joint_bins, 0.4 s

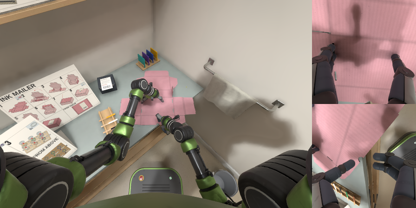R joints -21 -21 118 29 -37 148, 430 -34 21, 33 26 -91, -70 -58 -42, 37, tips 0 -28 130, 12 27 131, -12 26 130. L joints -15 21 80 35 -81 102, 616 27 16, 18 2 -98, 2 -100 -2, 126, tips 0 76 145, 12 -74 147, -12 -75 146. Torso joints 629. Base. Head 0 58. Camera 98 2 801, 53 0 -85, 0 -100 0

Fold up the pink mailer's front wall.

131 129 122 135 131 119 74 128 128 128 128 128 128 128 128 128 128 128 128 128 128 128 239 128 126 129 128 128 128 128 129 129 128 128 128 128 128 128
